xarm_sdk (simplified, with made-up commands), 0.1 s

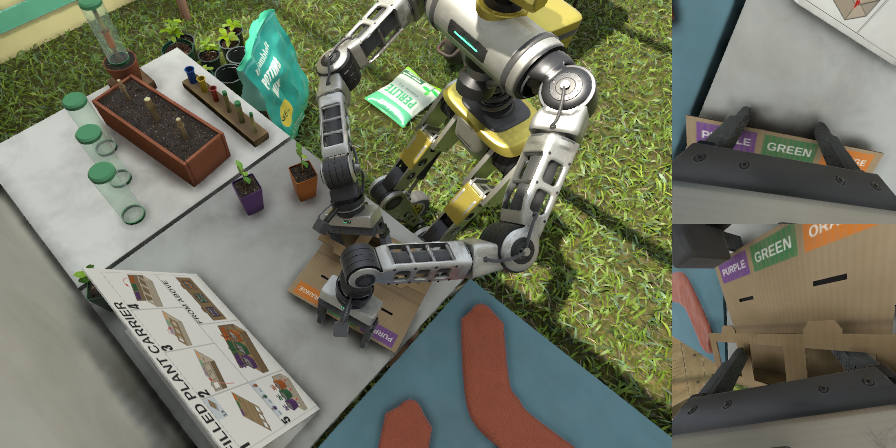R 458 204 42, -2 53 -84, 55 -70 -46, 109. L 579 315 19, 23 13 -96, 50 -87 0, 90. Base. Camera 724 541 882, -25 -45 -86, -87 49 0
right.set_servo_cartesian([458.2, 203.8, 42.2, -151.6, -16.2, 29.9])
right.set_gripper_position(842)
left.set_servo_cartesian([579.0, 314.6, 19.3, 180.0, -15.3, 30.0])
left.set_gripper_position(696)
base.move(0.0, 0.0, 0.0)

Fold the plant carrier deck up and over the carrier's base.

right.set_servo_cartesian([457.8, 205.2, 32.8, -150.7, -16.0, 30.0])
right.set_gripper_position(850)
left.set_servo_cartesian([573.6, 310.7, 25.3, 180.1, -12.5, 30.0])
base.move(-0.1, -0.1, 0.0)
